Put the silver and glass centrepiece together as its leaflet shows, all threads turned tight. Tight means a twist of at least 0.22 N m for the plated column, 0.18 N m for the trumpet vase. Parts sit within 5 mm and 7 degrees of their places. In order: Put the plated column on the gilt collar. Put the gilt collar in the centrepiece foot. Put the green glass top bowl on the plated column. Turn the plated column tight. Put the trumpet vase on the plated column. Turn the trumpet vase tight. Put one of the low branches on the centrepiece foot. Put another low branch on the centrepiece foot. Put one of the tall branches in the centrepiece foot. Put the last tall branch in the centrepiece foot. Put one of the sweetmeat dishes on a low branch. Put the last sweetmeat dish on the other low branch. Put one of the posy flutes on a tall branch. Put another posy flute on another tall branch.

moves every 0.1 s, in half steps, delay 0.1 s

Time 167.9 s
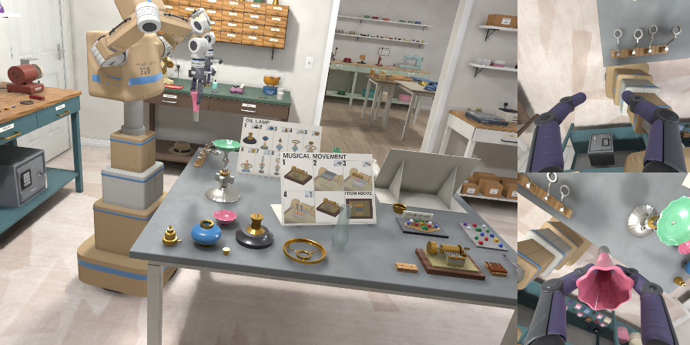C521 R442590695500600499549499413022t500481645i500520646e390508676 L439590823500600500487500401051t500535645i500466646e416507875

B542449509
B539453508
B536457507
B532461506
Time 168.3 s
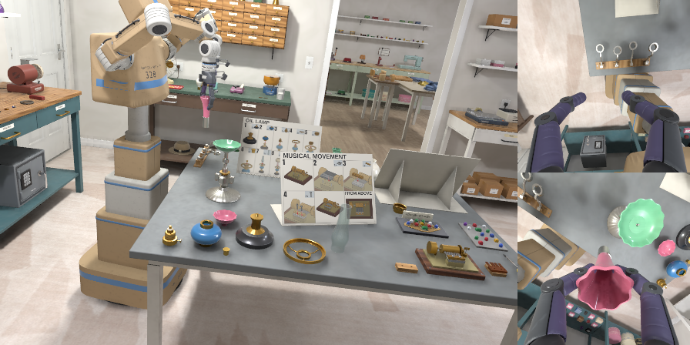C521 R455590674500600499551499414022t500481645i500520646e405508653 L449590802500600500489500401051t500535645i500466646e426507853

B528466506
B525470505
Rt500524489i500460477 B520476504
B516481503
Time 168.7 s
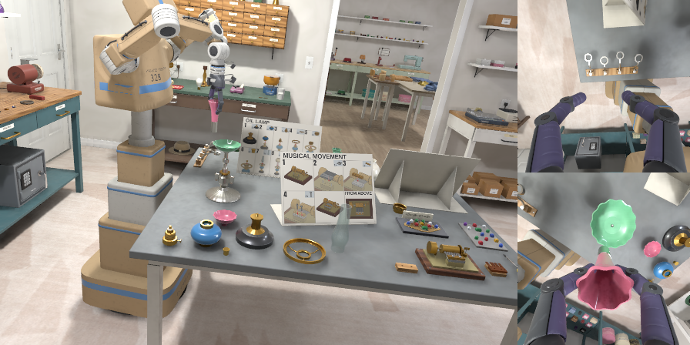C521 R465590659500600499552499415022t500481645i500520646e415508636 L457590787500600500491500400051t500535645i500466646e433507837

B511487502
B506492501
hold
hold
